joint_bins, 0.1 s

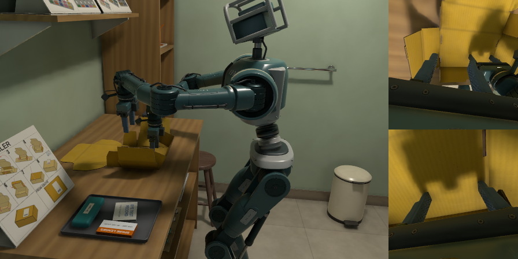R joints 74 21 -95 87 74 -78 66, 466 -60 15, 2 0 -100, 4 -100 0, 90. L joints 90 29 -86 80 96 -86 47, 531 105 186, 0 -17 -99, -8 -98 17, 58. Torso joints 395. Base. Camera 111 1383 649, 11 -94 -34, -99 -12 2

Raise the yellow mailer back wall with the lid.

128 128 128 128 128 128 128 209 126 124 129 119 126 126 91 227 128 128 128 128
